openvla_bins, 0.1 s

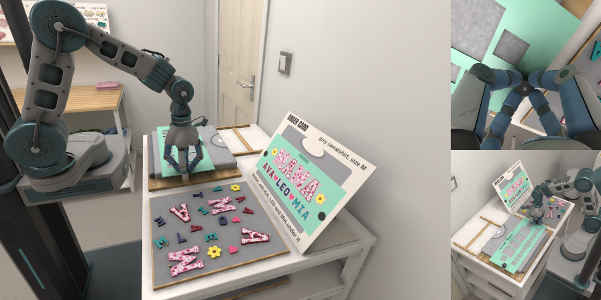R -138 56 792, -2 87 49, 5 49 -87, 20, tips 0 -20 157, 18 0 157, 0 19 157, -21 0 157. Base. Camera 507, 2 -87 -49

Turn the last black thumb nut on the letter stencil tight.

128 128 128 127 166 150 7 128 128 128 128 128 128 128 128 128 128 128 128 128 128 128
